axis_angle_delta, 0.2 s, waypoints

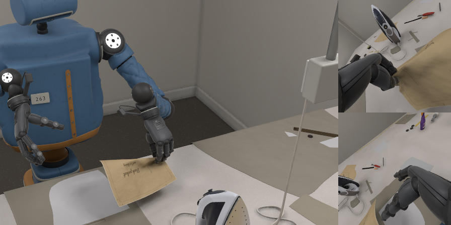R 519 -109 266, 43 69 -58, 60 -70 -39, 96, tips 17 -13 122, 29 106 124, 6 107 125, -18 107 121. L 530 232 120, 0 0 -100, -98 -22 0, 0, tips 17 -42 122, 24 -57 124, 6 -53 124, -13 -49 121. Camera 1659 -325 1022, -77 40 -50, 45 89 3

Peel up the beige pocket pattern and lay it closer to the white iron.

right position: 0.0 0.0 0.0; rotation: -0.44 -0.84 -0.33 0.1
left position: 0.0 4.6 -0.2; rotation: 0.03 0.04 -1.00 1.5; thumb: 0.3 -2.0 -0.9; index: -0.1 1.3 -0.5; middle: 0.0 0.7 -0.4; ring: 0.0 0.0 0.0
